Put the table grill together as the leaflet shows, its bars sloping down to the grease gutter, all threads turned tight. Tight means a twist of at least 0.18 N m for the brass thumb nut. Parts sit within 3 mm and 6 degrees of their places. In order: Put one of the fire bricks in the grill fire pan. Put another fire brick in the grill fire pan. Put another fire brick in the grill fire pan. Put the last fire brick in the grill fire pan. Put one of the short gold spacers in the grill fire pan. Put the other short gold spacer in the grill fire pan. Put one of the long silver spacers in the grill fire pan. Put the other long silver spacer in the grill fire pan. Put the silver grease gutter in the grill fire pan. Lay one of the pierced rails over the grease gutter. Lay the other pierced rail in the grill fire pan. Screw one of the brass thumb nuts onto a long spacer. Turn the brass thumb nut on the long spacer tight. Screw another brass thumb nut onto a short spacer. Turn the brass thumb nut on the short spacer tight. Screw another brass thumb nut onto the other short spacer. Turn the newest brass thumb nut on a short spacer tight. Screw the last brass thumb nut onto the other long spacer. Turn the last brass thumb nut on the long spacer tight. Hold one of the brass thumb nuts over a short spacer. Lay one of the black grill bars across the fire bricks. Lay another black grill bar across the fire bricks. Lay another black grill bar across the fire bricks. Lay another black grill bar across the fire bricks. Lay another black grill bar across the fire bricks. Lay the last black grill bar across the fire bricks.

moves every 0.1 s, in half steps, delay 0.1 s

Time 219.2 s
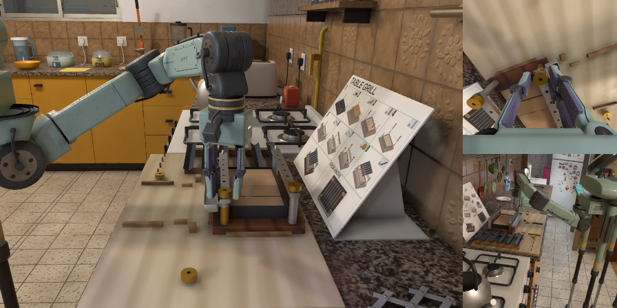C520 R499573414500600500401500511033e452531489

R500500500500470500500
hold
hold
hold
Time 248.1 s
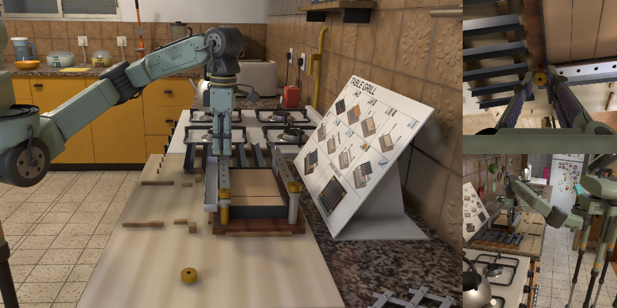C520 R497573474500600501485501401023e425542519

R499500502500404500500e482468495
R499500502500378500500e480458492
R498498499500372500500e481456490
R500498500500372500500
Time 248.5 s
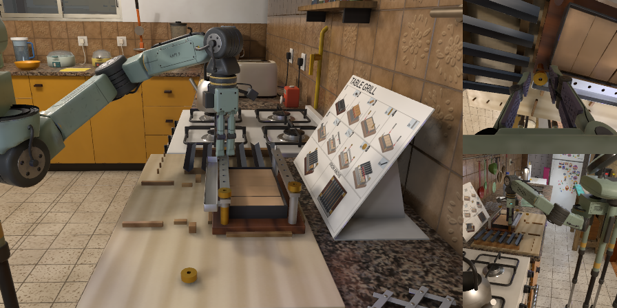C520 R497573474500600501548500412033e421535518

R500500500500374500500e491482495
R501500498500374500500e498496499
R501500498500372500500e500500500
R500500500500374500500e501506503
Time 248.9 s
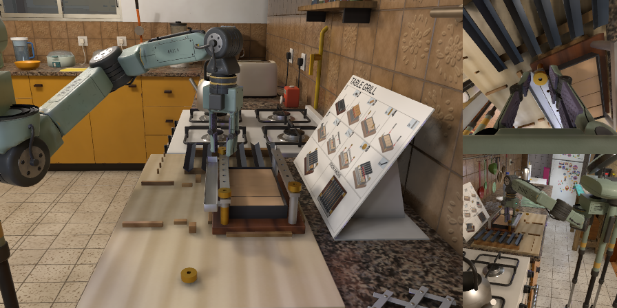C520 R497573474500600500599500483033e421532517

R500500500500372500500
R500500500500372500500e500502500
R500500500500372500500e500500500
R500502500500372500500e504506502
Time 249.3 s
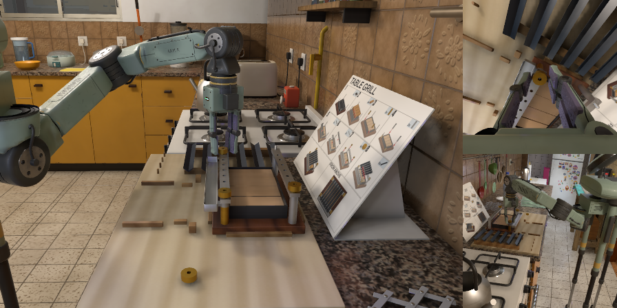C520 R497573474500600500575500567033e420533517

R500500500500374500500
R501500498500374500500e499496497
R500498500500374500500e503502499
R500500500499370502500e503502499
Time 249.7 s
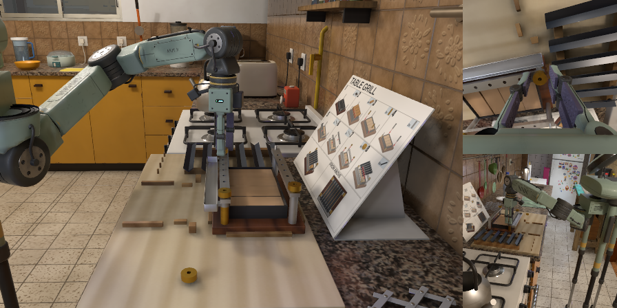C520 R497573474500600500494500600033e420532517

R500500500499372502500e504504502
R500500500500372500500e500498500
R500500500502372501500e502502501
R499500502502374501500e500502500
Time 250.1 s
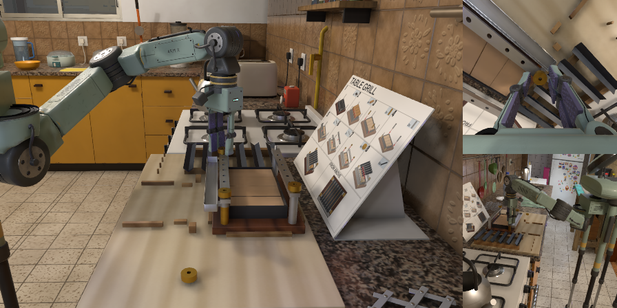C520 R497573474500600500418500558033e420532517

R502500501500372500500e500500500
R502500501500372500500e496496500
R500500500500382500482e498496499
R500500500500422500500
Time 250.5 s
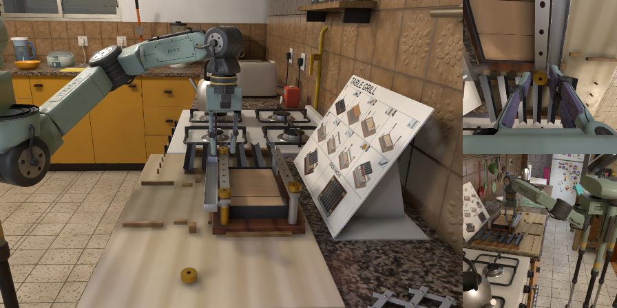C520 R497573474500600500404500472033e420531517

R500500500500468500500
hold
hold
hold
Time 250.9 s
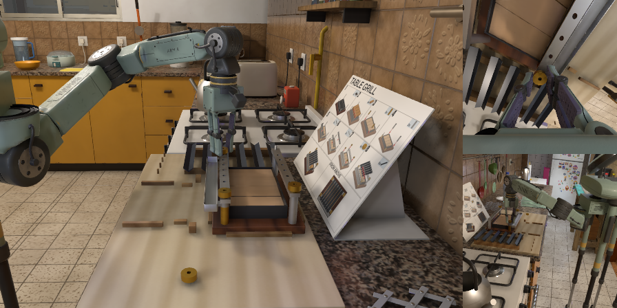C520 R497573474500600500413500450024e420531517

R502500501500510500500
R502500501500552500500
R500500500500596500500
R500500500500620500500e519542510
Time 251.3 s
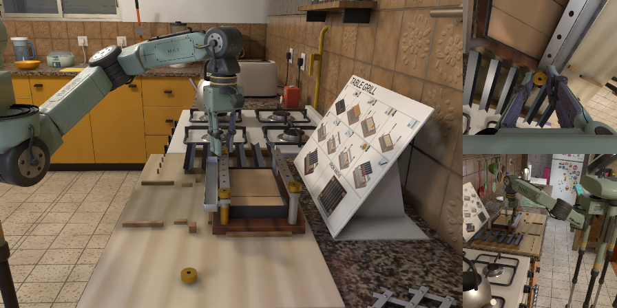C520 R497573474500600500404500470023e422535518

R501500498498622499500
R500500500498580499500
hold
hold
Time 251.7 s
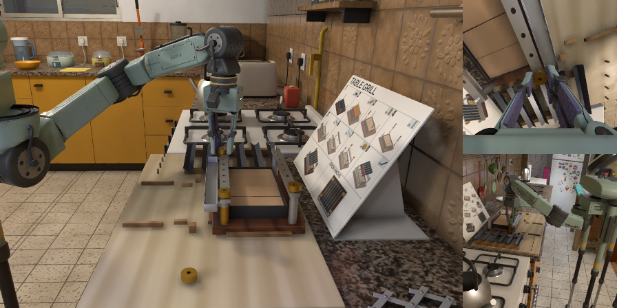C520 R497573474500600500407500537023e424541519

R500500500500500500500
R500500500500508500500
R500500500500550500500e497498501
R500500500500596500500e498496499
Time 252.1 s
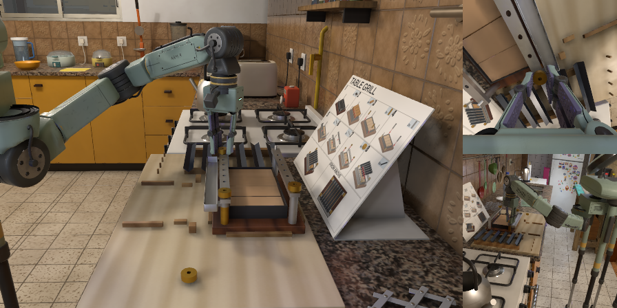C520 R497573474500600500412500548023e425541519

R500500500498622499500e497496501
R500500500498628499500e500500500
R500500500498630499500e497498501
R498500499498628499500e499502502
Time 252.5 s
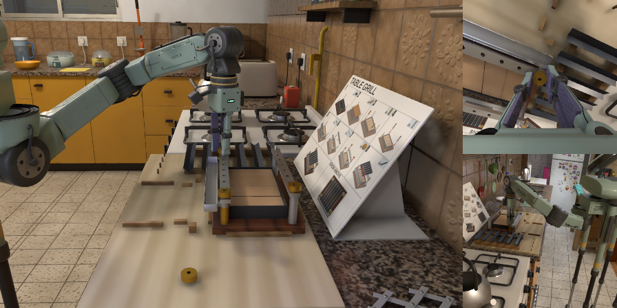C520 R497573474500600500482500598023e424540519

R498500499498626499500e499502502
R498500499498628499500e499502502
R498500499500628500500e500502500
R498500499500628500500e500502500
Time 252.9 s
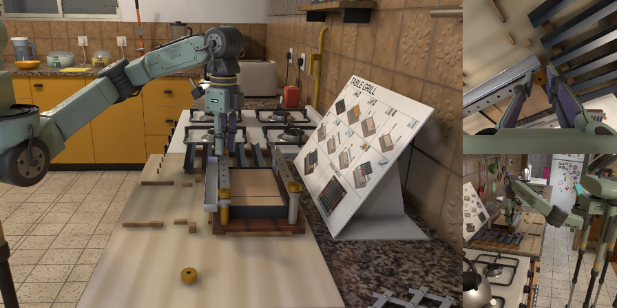C520 R497573474500600500564500577023e424541519

R497500501500630500500e500500500
R499500502500628500500e499502502
R499500502500628500500e497498501
R499500502500628500500e500500500
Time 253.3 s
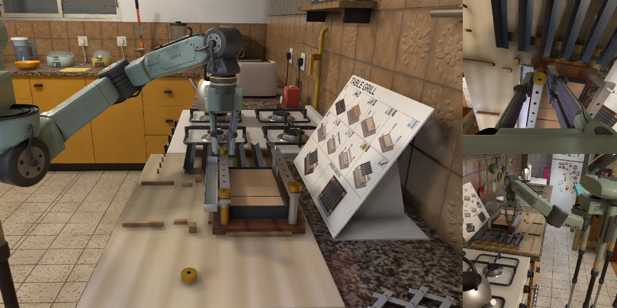C520 R497573474500600500600500496023e424541519

R499500502499626502500e500500500
R499500502499630502500e500502500
R499500502500626500500e500500500
R499500502500626500500e500500500
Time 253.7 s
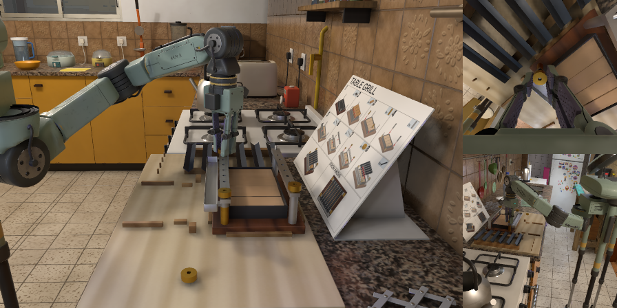C520 R497573474500600500559500419023e424541519

R499500502500626500500e505512503
R501500503500620500500e500502500
R502500501500576500500e496494500
R502500501500522500510
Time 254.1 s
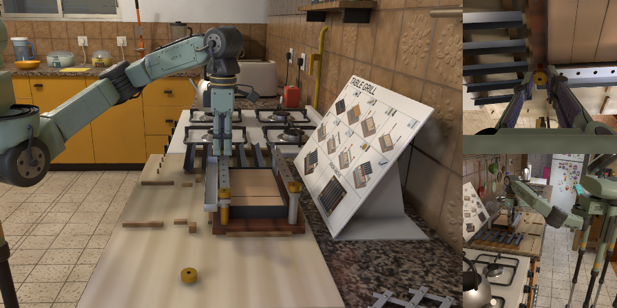C520 R497573474500600500486501401023e424541519

R501500503500456500500e490480497
R499500502500404500500e481464492
R498498499500378500500e478456491
R498500499500370500500
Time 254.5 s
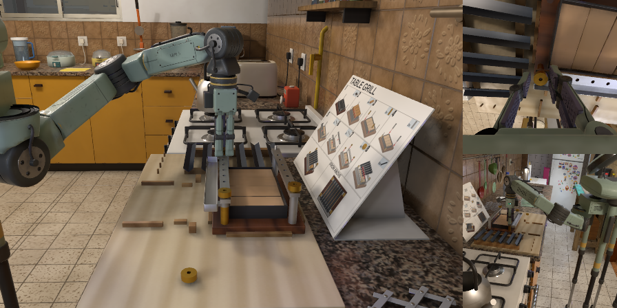C520 R497573474500600501538500408034e422535518

R500500500500374500500e491480495
R500500500500374500500e495492497
R500500500500370500500e498498499
R500500500500372500500e502504501
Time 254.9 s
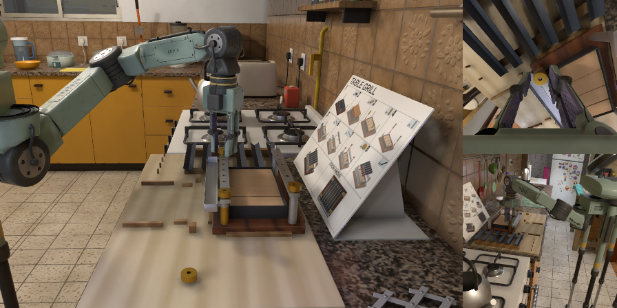C520 R497573474500600500596500473034e420532517

R500500500500374500500
R501500498500374500500e502504501
R500500500500374500500
R501500498500374500500e504506502
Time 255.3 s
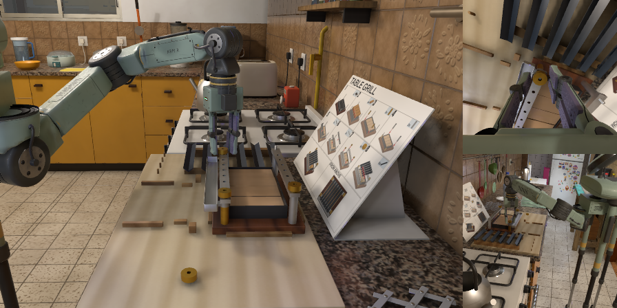C520 R497573474500600500582500557034e420532517

R500500500502372501500e502502501
R501500498500372500500e504504502
R500500500500372500500e502504501
R500500500500372500500
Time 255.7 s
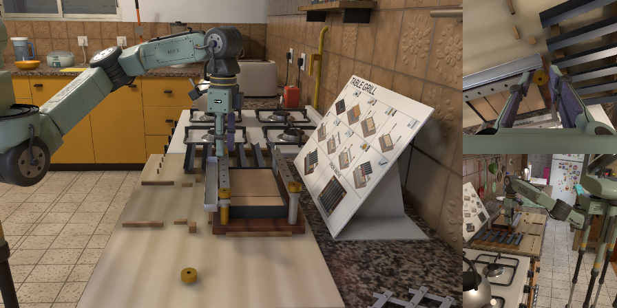C520 R497573474500600500505500600034e421533517

R500500500500374500500e501498498
R502500501500372500500
R500500500500372500500e501506503
R499500502500370500500e500502500
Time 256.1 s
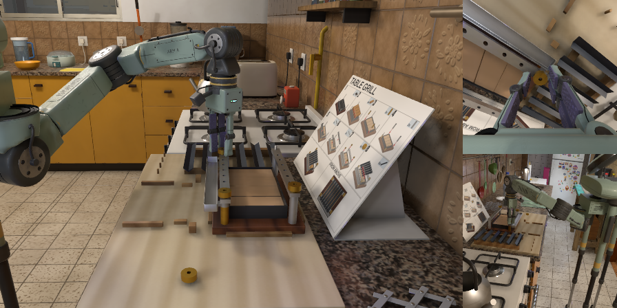C520 R497573474500600501425500566034e420531517

R500500500500374500500e501506503
R502500501500372500500e502502501
R500500500500372500500e500498500
R500500500500380500482
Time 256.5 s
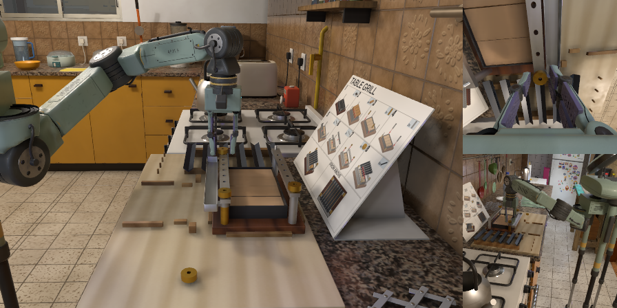C520 R497573474500600500401500483034e420532517

R499500502500422500500
R500498500500470500500
hold
R500500500
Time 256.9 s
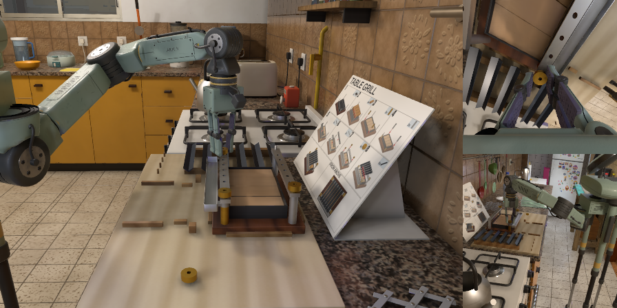C520 R497573474500600500413500450024e419530516

hold
R500500500500508500500
R500500500500550500500
R500500500500596500500e515534510
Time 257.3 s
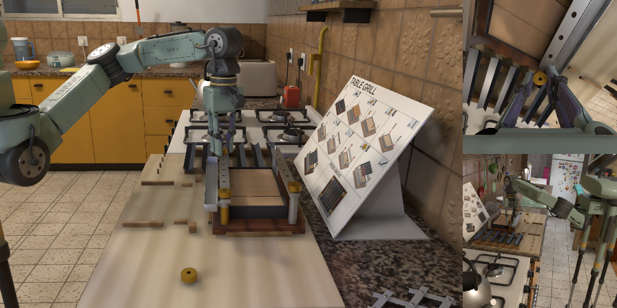C520 R497573474500600500407500462023e420531517

R501500498498620499500
R501500498498628499500e519542510
R500500500500628500500
R500500500500628500500e509520505
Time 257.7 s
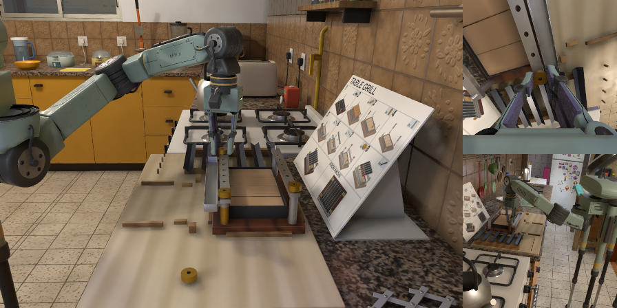C520 R497573474500600500411500546023e424540519

R500500500500630500500e504510502
R498500499500626500500e497498501
R498500499500626500500e502504501
R498500499500628500500e497498501
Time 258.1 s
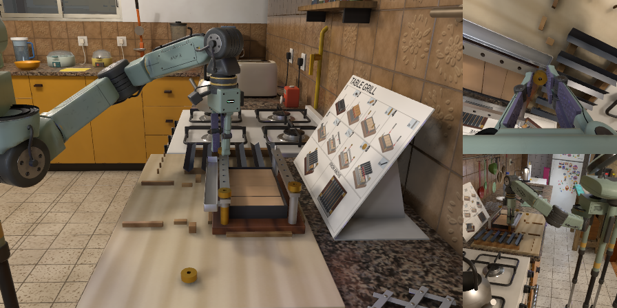C520 R497573474500600501480500598023e424541519

R500500500500630500500e500500500
R499500502499628502500e498496499
R499500502499628502500e499502502
R499500502500626500500e497498501
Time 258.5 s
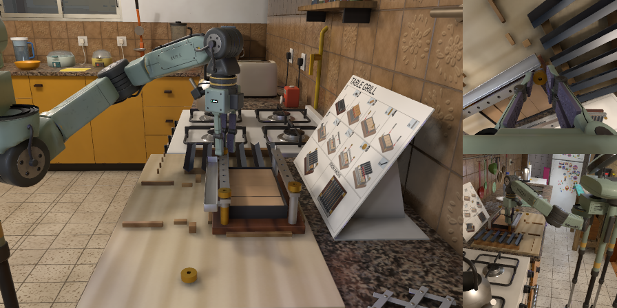C520 R497573474500600500565500576023e424541519

R499500502498630499500e499502502
R499500502500622500500e497500501
R499500502500604500500e498496499
R499500502500584500500
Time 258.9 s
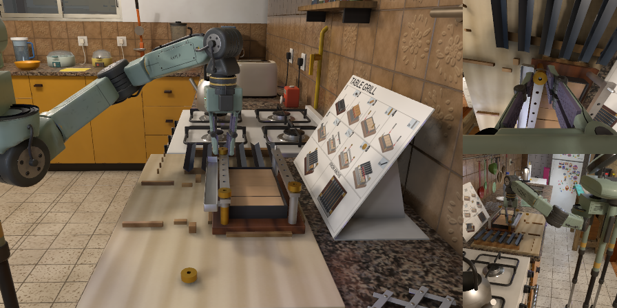C520 R497573474500600500600500502023e424540519

R499500502500574500500e504508502
R499500502500574500500e496492498
R499500502500574500500e496490498
R502500501500574500500
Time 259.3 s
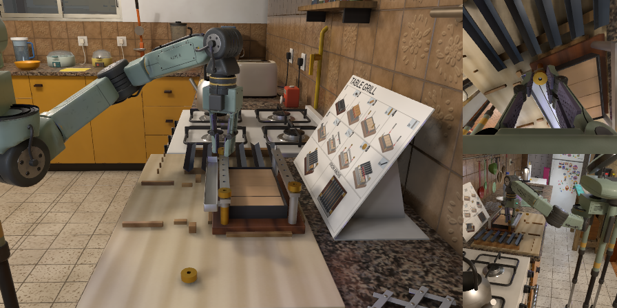C520 R497573474500600500588500452024e424540519

R502500501500574500500e503502499
R500500500500572500500e495488497
R500500500500574500500
R498500499500574500500e504510502
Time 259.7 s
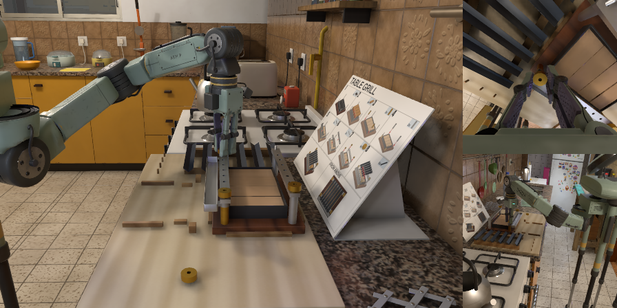C520 R497573474500600500554500416023e424541519

R498500499500574500500e496496500
R498500499500572500500e496492500
R497500501499558502500
R497500501499540502500
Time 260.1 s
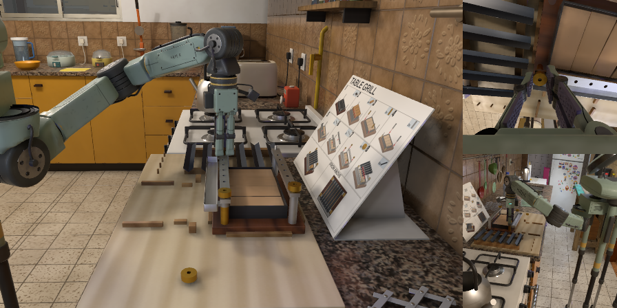C520 R497573474500600500511500401024e424541519

R497500501500530500500
R497500501500526500500e502506501
R500500500500526500500
R500500500500528500500
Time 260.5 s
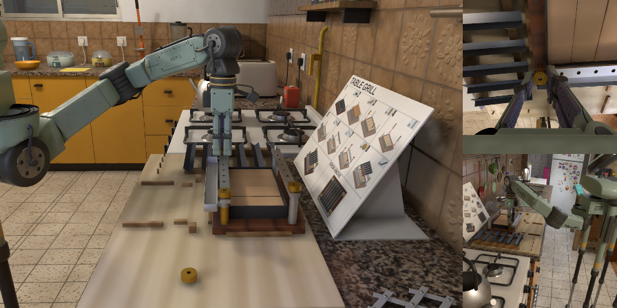C520 R497573474500600500492500400023e425542520

R500500500500544500500e506512501
R500500500500556500500
R500500500500544500500
hold
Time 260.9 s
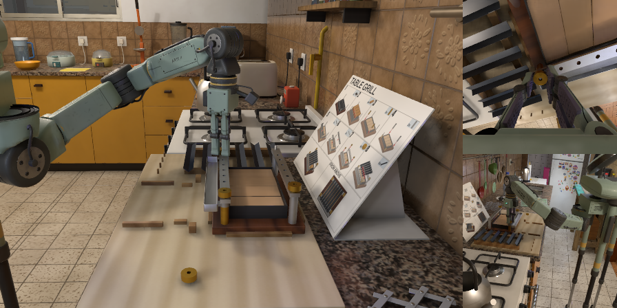C520 R497573474500600500462500407023e426545520

hold
hold
R500500500499500502510
hold
hold
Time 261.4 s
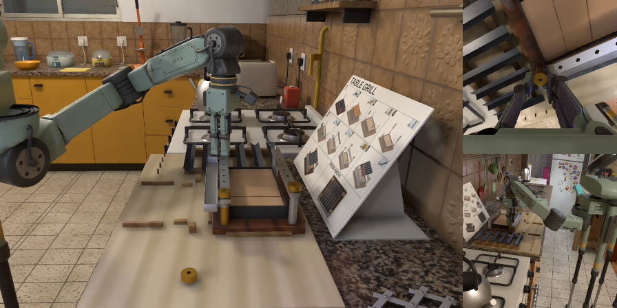C520 R497573474500600500461500408023e427545520

hold
hold
hold
hold
hold
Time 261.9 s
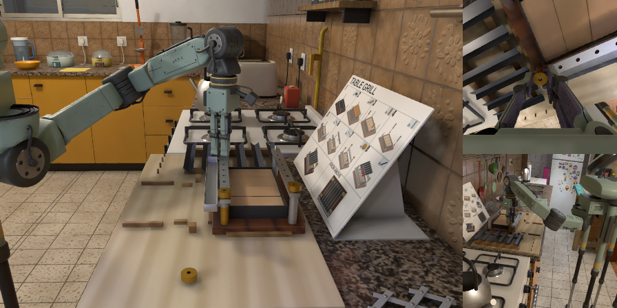C520 R497573474500600500461500408031e427545520

hold
hold
R500500500500480500500e493490501
R500500500500442500500
R497500501501412498500e483470498
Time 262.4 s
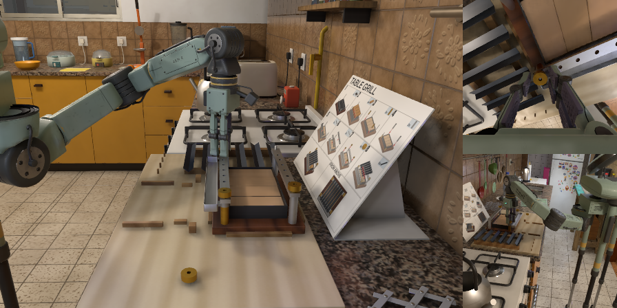C520 R497573474500600500469500405033e426544520

R497500501500400500500
R500500500500400500500e483466493
R503500499500398500500
R500498500502420501482e486470493
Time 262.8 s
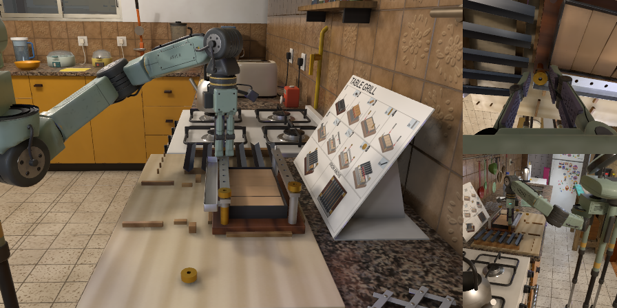C520 R497574474500600500538500407033e423537519

R497498501500458500500
hold
hold
hold
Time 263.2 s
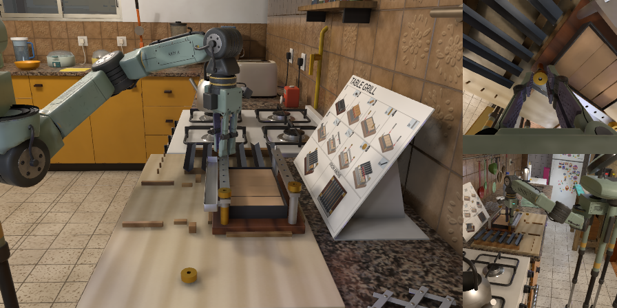C520 R497573474500600500562500421024e421535518

hold
hold
hold
R500500500500516500500
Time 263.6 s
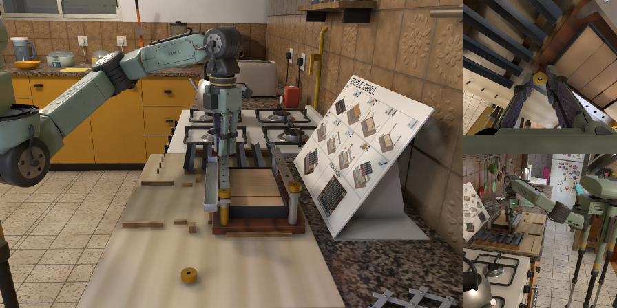C520 R497573474500600500561500421023e421535518

R502500501500544500500e507514504
R500500500500568500500
R500500500500576500500e513524505
R500500500500578500500
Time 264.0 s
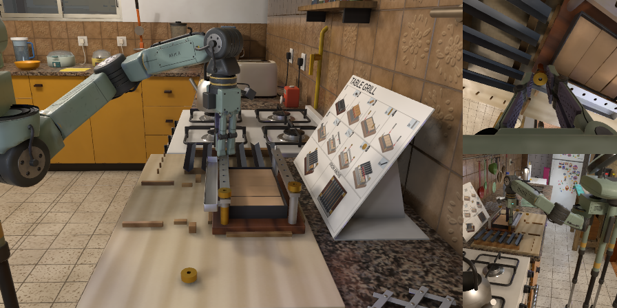C520 R497573474500600500533500406024e423539519

R498500499499576502500e512522504
R497500501500578500500
R500500500500578500500e510522503
R500502500500560500500
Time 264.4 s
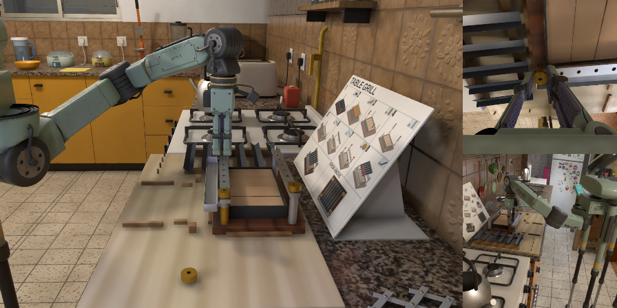C520 R497573474500600500480500402024e426544520

R500502500499532502500
hold
R500500500500502500500
hold
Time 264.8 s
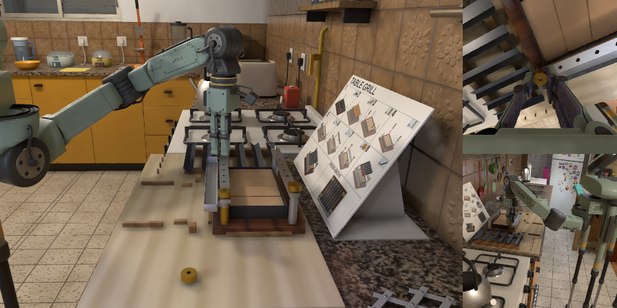C520 R497573474500600500461500408023e427545520

R500500500500502500510
hold
R500500500500500500500
hold
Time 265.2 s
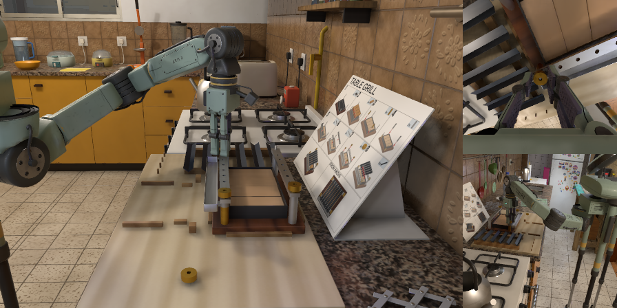C520 R497573474500600500460500408033e427545520

hold
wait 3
R500490500500500500505
R498470499
R498452487500490500500e503466486
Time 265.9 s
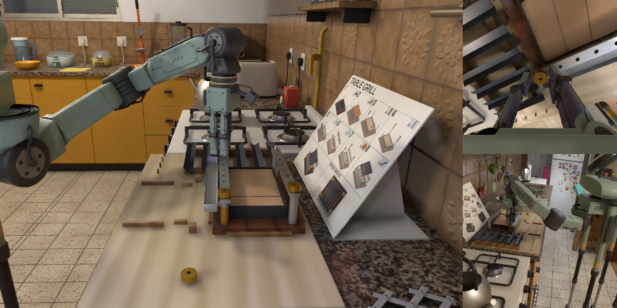C520 R497571474500600500461500408037e427544519

R496444464500470500500e506452476
R494452443500452500500e511448470
R492470426500440500500e512454468
R490490420500434500500e511458470
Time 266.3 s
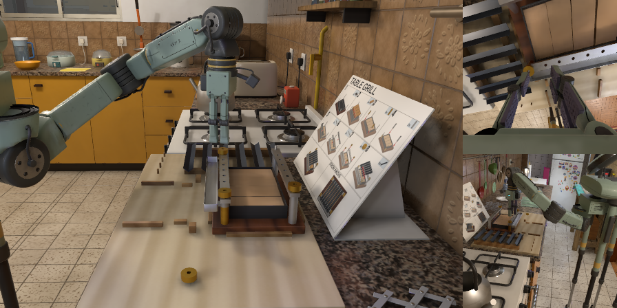C520 R496561464500600500489500401038e429534514

R489502417500432500500e511462470
R490506416500430500500
R490508416500430500500e527484469
R491508418500432500500e532492469
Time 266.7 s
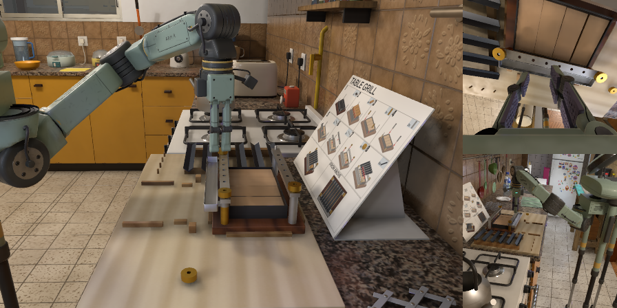C520 R494562447500600501537501407038e432528507

R492510417498430499500e539502469
R489510417498430499500e545508467
R490510416497430501500e545506462
R491510418499430502500e542502459
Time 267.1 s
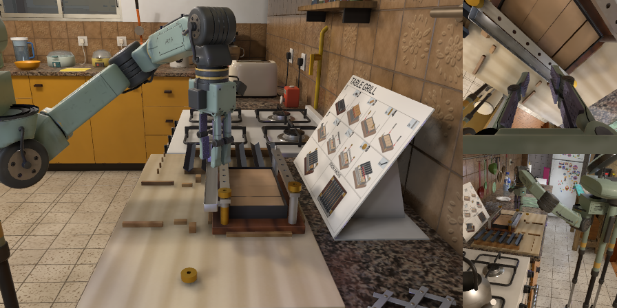C520 R492564430500600500576500435038e441528500

R491510418500430500500e542504454
R489508417500432500500e546510452
R490510416500430500500e540504449
R492510417500430500500e541506447
